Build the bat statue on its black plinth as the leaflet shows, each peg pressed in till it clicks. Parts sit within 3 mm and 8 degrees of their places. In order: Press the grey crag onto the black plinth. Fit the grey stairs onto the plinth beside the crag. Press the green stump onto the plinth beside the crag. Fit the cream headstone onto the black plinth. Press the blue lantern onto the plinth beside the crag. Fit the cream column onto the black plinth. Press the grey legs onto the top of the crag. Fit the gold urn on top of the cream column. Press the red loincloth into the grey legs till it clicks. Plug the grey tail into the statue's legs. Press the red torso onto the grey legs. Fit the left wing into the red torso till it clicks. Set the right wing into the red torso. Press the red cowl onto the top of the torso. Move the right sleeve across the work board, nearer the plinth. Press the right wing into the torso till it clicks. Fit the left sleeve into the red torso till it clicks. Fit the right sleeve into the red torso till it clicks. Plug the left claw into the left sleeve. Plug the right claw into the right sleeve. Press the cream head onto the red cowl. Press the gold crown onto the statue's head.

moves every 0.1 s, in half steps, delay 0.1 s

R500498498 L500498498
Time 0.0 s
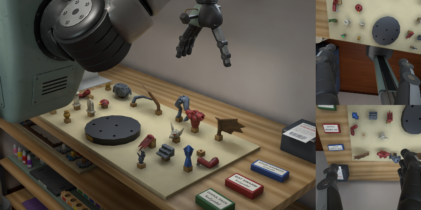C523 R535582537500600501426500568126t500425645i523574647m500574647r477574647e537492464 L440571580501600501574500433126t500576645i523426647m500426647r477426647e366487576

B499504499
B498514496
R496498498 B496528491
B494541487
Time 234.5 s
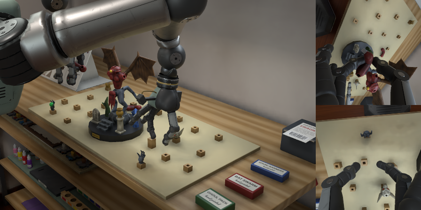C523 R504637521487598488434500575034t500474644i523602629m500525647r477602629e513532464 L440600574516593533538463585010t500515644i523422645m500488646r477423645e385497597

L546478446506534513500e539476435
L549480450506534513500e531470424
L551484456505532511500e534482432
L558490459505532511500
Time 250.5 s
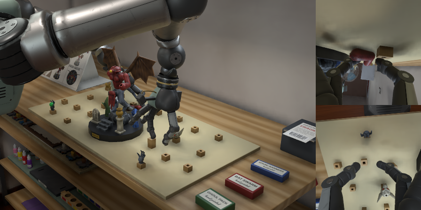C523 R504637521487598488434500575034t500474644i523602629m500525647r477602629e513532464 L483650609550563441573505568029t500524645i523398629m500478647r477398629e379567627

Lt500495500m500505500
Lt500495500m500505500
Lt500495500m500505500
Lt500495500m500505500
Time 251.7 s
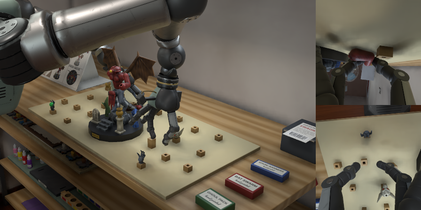C523 R504637521487598488434500575034t500474644i523602629m500525647r477602629e513532464 L483650609550563441573505568011t500515644i523404635m500487646r477405635e378567627

Lt500487495
L498488498i500505503r500505503
L496478500
L485468506
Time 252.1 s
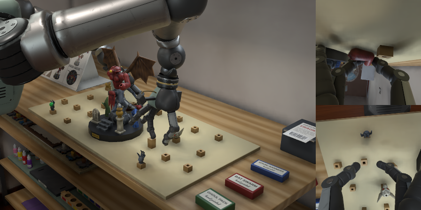C523 R504637521487598488434500575034t500474644i523602629m500525647r477602629e513532464 L483650609550563441573505568011t500515644i523411640m500487646r477412640e378567627

L471460509498500498500i500504502r500503502
L457450509496498496500
L442444505491494495500
L431438496487490493500i500504502r500501500
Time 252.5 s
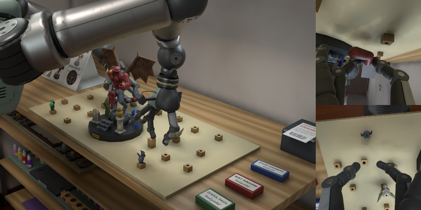C523 R504637521487598488434500575034t500474644i523602629m500525647r477602629e513532464 L478641611552562441573505568010t500515644i523416642m500487646r477415642e370563630

L424436487485488492500e392488506
L423436481485488490500e392490502
L425438474483488490500i500502501r500502501
L426438470479486488500r500504502
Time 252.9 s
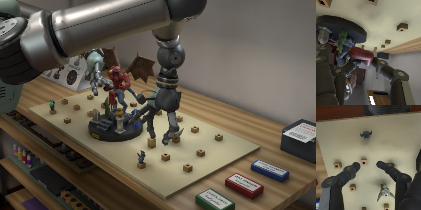C523 R503637521487598488434500575034t500474644i523602629m500525647r477602629e513532464 L462628609560553440567508574010t500514644i523419644m500487646r477417643e346560632

L428438466476486487500
L431438460476486487500
L438436453474486485500
L455440445472486485500
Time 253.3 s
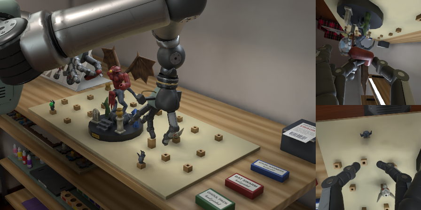C523 R503637521487598488434500575034t500474644i523602629m500525647r477602629e513532464 L446614602571537440559514579010t500514644i523420645m500487646r477420645e321561626

L477450442472486485500
L514468446474488485500
L543488453476490485500
L554504462479492488500
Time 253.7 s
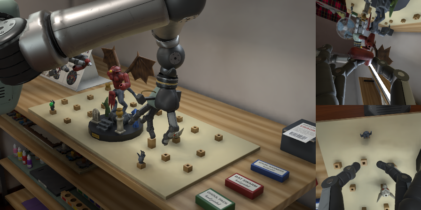C523 R503637521487598488434500575034t500474644i523602629m500525647r477602629e513532464 L442604590581517443552525582010t500514644i523420645m500487646r477420645e310563621

L551512472485494492500e559522525
L538514480491496495500
L525510487494496497500
L513506490
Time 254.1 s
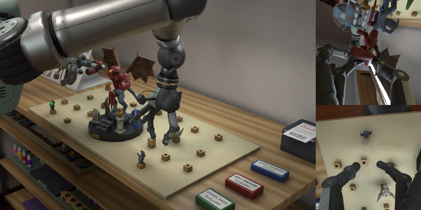C523 R504637522487598488434500575034t500474644i523602629m500525647r477602629e513532464 L453605584584505445551531580010t500514644i523420645m500487646r477420645e321568625

hold
hold
hold
L504502498498514498500
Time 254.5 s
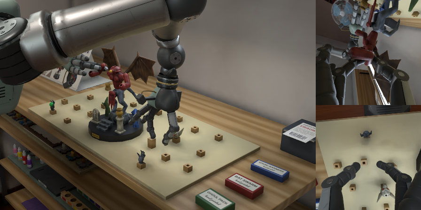C523 R503637521487598488434500575034t500474644i523602629m500525647r477602629e513532464 L454606583584503446550532580010t500514644i523420645m500487646r477420645e323569626

L508506497494526499500
L507506495494520501500
L505504493
L503502494
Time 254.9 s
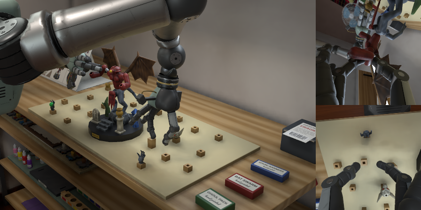C523 R504637522487598488434500575034t500474644i523602629m500525647r477602629e513532464 L456607583577501436560535572010t500514644i523420645m500487646r477420645e328570628

L501500494
L501502494
hold
L502500496
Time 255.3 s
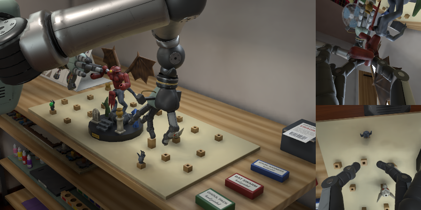C523 R503637521487598488434500575034t500474644i523602629m500525647r477602629e513532464 L456608582577501436560535572010t500514644i523420645m500487646r477420645e329571628

hold
hold
L498496500
L494494503
L494494503502502504500
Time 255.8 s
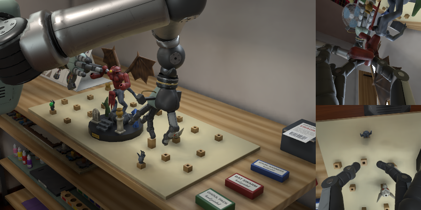C523 R503637521487598488434500575034t500474644i523602629m500525647r477602629e513532464 L456608583577501436560535572010t500514644i523420645m500487646r477420645e329571628

L496496500505504507500
L500498498
L502500496502502502500
L503502494
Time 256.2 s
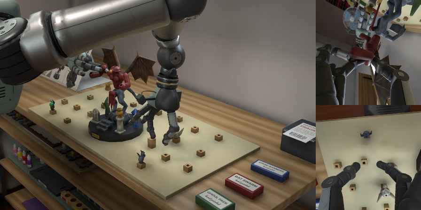C523 R503637521487598488434500575034t500474644i523602629m500525647r477602629e513532464 L456608583576505435560535572010t500514644i523420645m500487646r477420645e328569628

hold
L502500496
L502500496
hold
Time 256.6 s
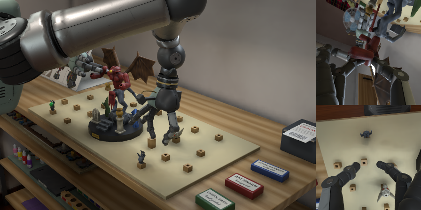C523 R504637521487598488434500575034t500474644i523602629m500525647r477602629e513532464 L456608582575505434560535572010t500514644i523420645m500487646r477420645e329569628

L500500498
hold
hold
L502502496498498498500
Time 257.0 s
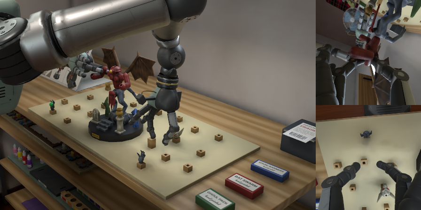C523 R504637521487598488434500575034t500474644i523602629m500525647r477602629e513532464 L457608582575505434560535572010t500514644i523420645m500487646r477420645e330569628

L505506493498498496500
L505506493
L503502494
hold
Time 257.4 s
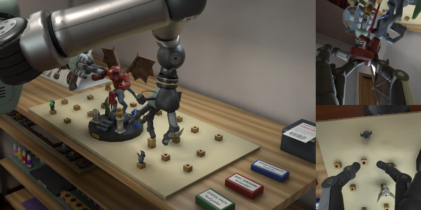C523 R504637521487598488434500575034t500474644i523602629m500525647r477602629e513532464 L458609581576503435560535572010t500514644i523420645m500487646r477420645e331571628

L498500498t500491497i500501500m500517492r500501500
Lt500497499m500506498
Lt500501500i500499500m500499500r500499500
Li500499500r500499500
L500500498t500501500
Lt500501500m500500499
Lt500503500m500498500
Lt500504500m500497500
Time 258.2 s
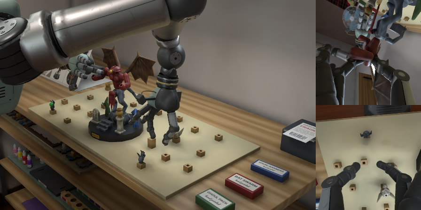C523 R503637521487598488434500575034t500474644i523602629m500525647r477602629e513532464 L458609581576503435560535572015t500516644i523420645m500484647r477420645e331571628

Lt500503500m500497500
Lm500499500
L498498500
L494496503t500502500
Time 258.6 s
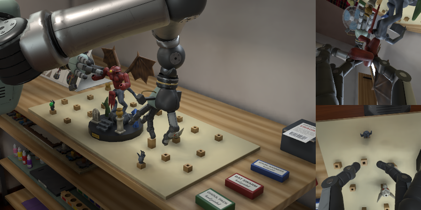C523 R503637521487598488434500575034t500474644i523602629m500525647r477602629e513532464 L458609581576503435560535572020t500519644i523420645m500481647r477420645e331571628

L491494505502500502500
L489492505507500507500t500501500i500495497m500499500r500495497
L487490506509500511500t500500501i500477484m500502500r500477484
L487492506512500513500t500497501m500505500
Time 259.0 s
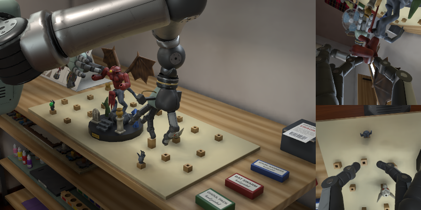C523 R504637521487598488434500575034t500474644i523602629m500525647r477602629e513532464 L456608583576508435559535573021t500520644i523418643m500481647r477418643e329569628

L488492503512500515500t500496500
L492492501512500515500t500495500i500494495m500505500r500494495
L494494499512502513500t500495500m500505500e500478502
L498498498509502509500t500495500m500505500
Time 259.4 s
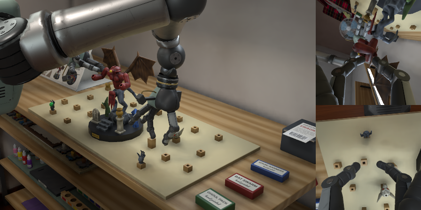C523 R503637521487598488434500575034t500474644i523602629m500525647r477602629e513532464 L453607584574521437555534576012t500517645i523398629m500487647r477398629e325564627

L500500498507500507500t500495500m500505500
Lt500495500m500505500
Lt500495500m500505500
L502502496t500495500m500504500
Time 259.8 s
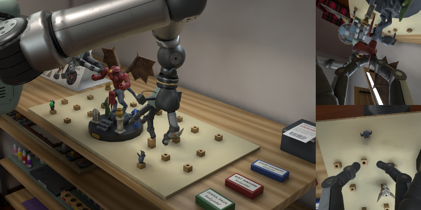C523 R504637521487598488434500575034t500474644i523602629m500525647r477602629e513532464 L453608584573527438554533578001t500511645i523397629m500492647r477397629e325562628

L503506494t500497500m500501500
Lt500496498i500501501m500507497r500501501
L500502496t500491495i500506505m500516492r500506505
Lt500486493m500523487
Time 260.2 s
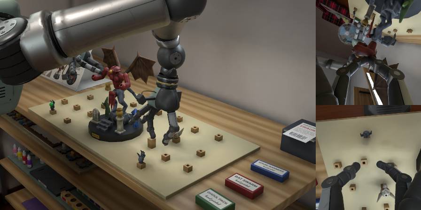C523 R504637521487598488434500575034t500474644i523602629m500525647r477602629e513532464 L454609583573527438554533578000t500508645i523398629m500494647r477398629e326562628

Lt500486493i500506505m500524487r500506505
Lt500488494i500506505m500521488r500506505
L502506496t500492497i500506505m500515493r500506505
L503512494t500495498i500506504m500510496r500506504
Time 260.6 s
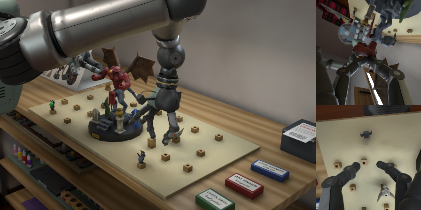C523 R503637521487598488434500575034t500474644i523602629m500525647r477602629e513532464 L454609583573527438554533578000t500508644i523405636m500494647r477405636e326562628

L505516491i500501500m500511495r500501500
L507518489i500498498r500498498
L507522489t500494497i500501500m500513494r500501500
L507526487t500493497i500503502m500514494r500503502
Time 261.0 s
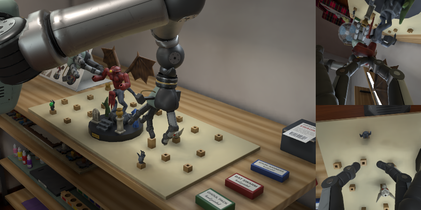C523 R503637522487598488434500575034t500474644i523602629m500525647r477602629e513532464 L454610583574526438554532578000t500507644i523407637m500493647r477408637e327563628

L507526487t500492497i500504503m500516493r500504503
Li500504502m500518493r500504502
Lt500491496i500504502m500519492r500504502
Li500504502m500520491r500504502
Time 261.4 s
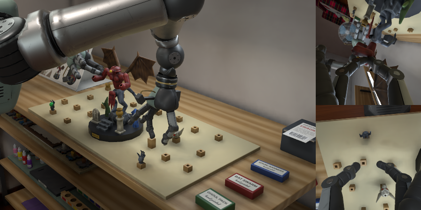C523 R503637522487598488434500575034t500474644i523602629m500525647r477602629e513532464 L454610583574525438555532577000t500507644i523413640m500493647r477413640e327563628

R502496496 L507524487t500490495i500503502m500522490r500503502
R495480491 L503516490t500489495i500504502m500523489r500503502
R484468482 L501506494r500503502
R464478464 L498496498t500493496i500497498m500517492r500497498
R448496452 L492484503t500501499i500489493m500505497r500487492
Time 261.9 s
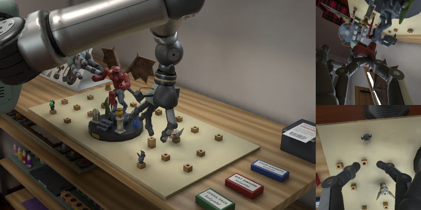C523 R502634520487598488434500575034t500474644i523602629m500525647r477602629e512530461 L454610583574526437554533577000t500507644i523417642m500493647r477417642e327563628

R455516459 L485480510500500504500t500506500i500482488m500496499r500484489
R469526473 L478482515501500506500t500506501i500484489m500494500r500487491
R484520488 L474482519500498514500r500491493
L472480519501498522500
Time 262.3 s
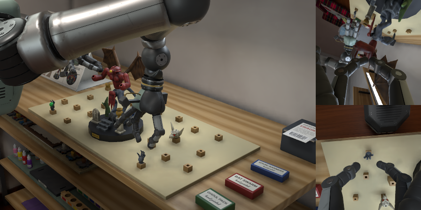C523 R493636512487599489434500575034t500474644i523602629m500525647r477602629e513532455 L451607585573529438553535578002t500511644i523402632m500491646r477402633e323561627

L466484522499498528500
L464490520500496532500t500502500m500498500
L464496520500494536500t500506500m500494500
L464500518502494536500t500509500m500491500e498476500
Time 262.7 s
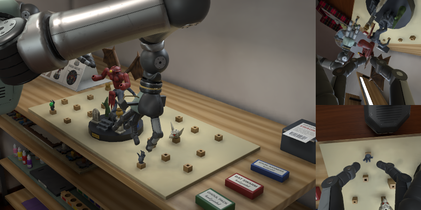C523 R492637512487598488434500575034t500474644i523602629m500525647r477602629e513533455 L444604590567542439543545579007t500513645i523397629m500488646r477398630e318558625

R500500498e498496504 L466506516502494536500t500511500m500489500e506476503
L466508516502492536500t500510500m500491500
L467510514502490534500
R498500498 L469514512504490534500
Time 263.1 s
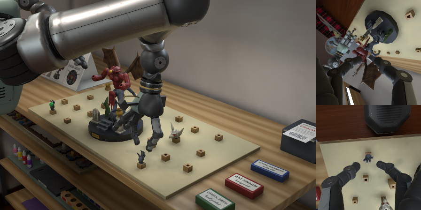C523 R492637512487598488434500575034t500474644i523602629m500525647r477602629e513532455 L436606595557560444524553581028t500523645i523397629m500478646r477398629e318553625

L469516512504490534500
L471516511506488534500
L473518511506488534500
L473518509508488531500
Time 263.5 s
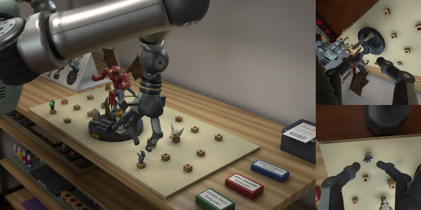C523 R492637512487598488434500575034t500474644i523602629m500525647r477602629e513532455 L429610598545574450503554584034t500527645i523397629m500475646r477398629e320550626

L473520509508486531500
L473522507508486531500
L473522507510484531500
L473524507512484531500e537476506
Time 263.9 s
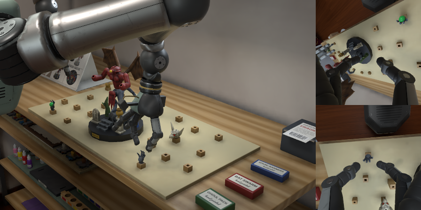C523 R492637512487598488434500575034t500474644i523602629m500525647r477602629e513532455 L423614601531586458482548586034t500527645i523397629m500475646r477398629e325548627

L475526507511484529500e541478505
L477528507511484529500
L476532505513482529500
L476534505513482529500e545484507
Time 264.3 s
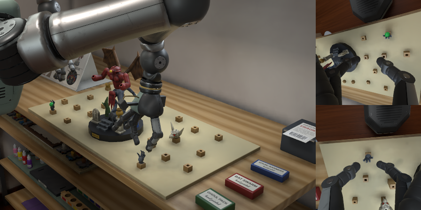C523 R492637512487598488434500575034t500474644i523602629m500525647r477602629e513532455 L417621604515594469462535586034t500527645i523397629m500475646r477398629e332544628

L476536503515482526500e547478505
L478536501515482526500e553472502
L480538498515484524500e555474502
L484538500514484520500e558486499
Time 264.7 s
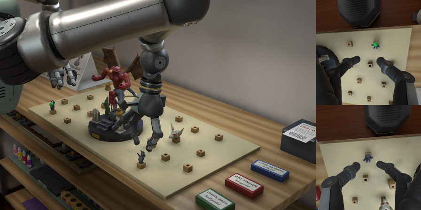C523 R492637512487598488434500575034t500474644i523602629m500525647r477602629e513532455 L412629605499598480444516581034t500527645i523397629m500475646r477398629e342539629

L488534497512488517500
L492526497509492511500
L496514496507496505500
L498504496502498502500
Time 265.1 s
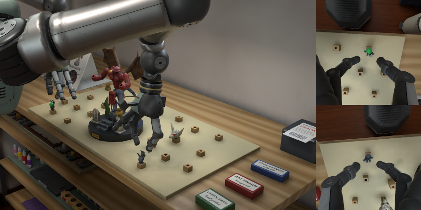C523 R492637512487598488434500575034t500474644i523602629m500525647r477602629e513532455 L409636605488599489436501576034t500527645i523397629m500475646r477398629e352538629

hold
hold
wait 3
R498500500
hold
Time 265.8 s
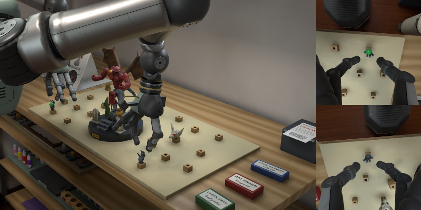C523 R492637512487598488434500575034t500474644i523602629m500525647r477602629e513532455 L409637605487599490435499576034t500527645i523397629m500475646r477398629e353538630

hold
hold
R498512496
R495524494
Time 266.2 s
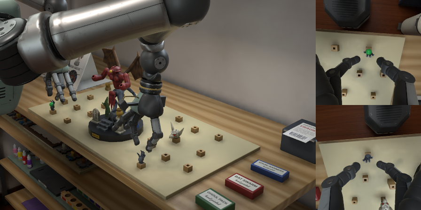C523 R492638512487598488434500575034t500474644i523602629m500525647r477602629e513532456 L409637605487599490435499576034t500527645i523397629m500475646r477398629e353538629

R495530494
R495530494
R493524495
R495520494
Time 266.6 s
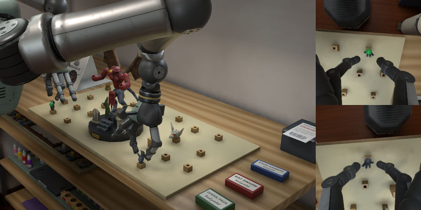C523 R491644511487598488434500575034t500474644i523602629m500525647r477602629e514536457 L409637605487599490435499576034t500527645i523397629m500475646r477398629e353538630

R496516496e506522499
R498514496e506528499
R498506498
hold
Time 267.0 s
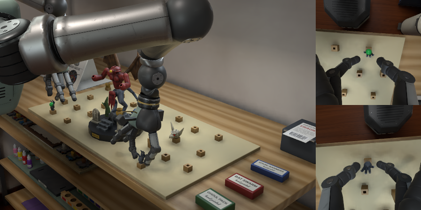C523 R491648510487598488434500575034t500474644i523602629m500525647r477602629e515541457 L409637605487599490435499576034t500527645i523397629m500475646r477398629e353538630

hold
Rt500501500m500498500
Rt500504500m500495500
hold
Rm500495500
Rt500504500m500495500
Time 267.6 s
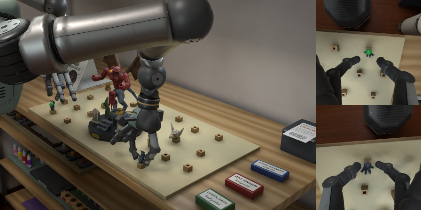C523 R491648510487598488434500575028t500476644i523602629m500522647r477602629e515541457 L409637605487599490435499576034t500527645i523397629m500475646r477398629e353538630

Rm500495500
Rt500504501m500495500
Rt500504501m500495500
Rt500504500m500495500
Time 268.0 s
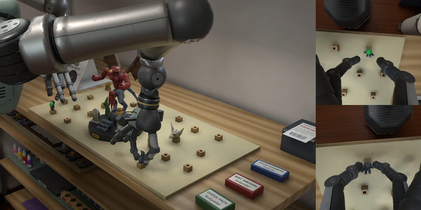C523 R491648510487598488434500575019t500480644i523602629m500516647r477602629e515541457 L409637605487599490435499576034t500527645i523397629m500475646r477398629e353538630

Rt500505500m500495500
Rt500503499m500496499
Rt500508497i500497503m500488495r500498502
R500500498t500513495i500495504m500480490r500495504
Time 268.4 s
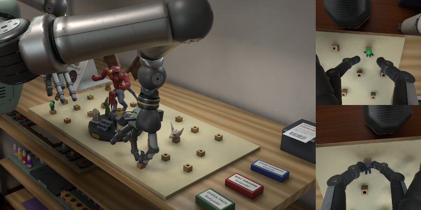C523 R491648511487598488434500575013t500482645i523602629m500513647r477602629e515541457 L409637605487599490435499576034t500527645i523397629m500475646r477398629e353538630

Rt500514494i500494505m500478489r500492506
Rt500515494i500494505m500478489r500493505
Ri500494505r500494505
Ri500493505r500493504
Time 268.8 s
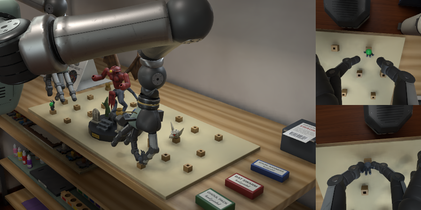C523 R491648510487598488434500575011t500484644i523597634m500512646r477595635e515541457 L409637605487599490435499576034t500527645i523397629m500475646r477398629e353538630

Ri500493504r500493504
Ri500493504r500493504
R498496498i500493504r500493504
R498488498i500493504r500493504
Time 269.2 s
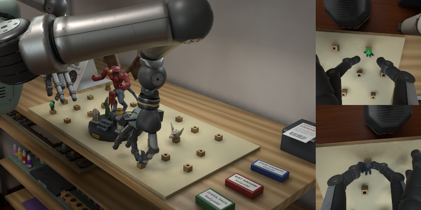C523 R491648510487598488434500575010t500484644i523588639m500512646r477587640e515541457 L409637605487599490435499576034t500527645i523397629m500475646r477398629e353538630

R498478498i500493504r500493504
R498464500502500500500i500493503r500495502
R495454507506498497500
R486444518509498491500
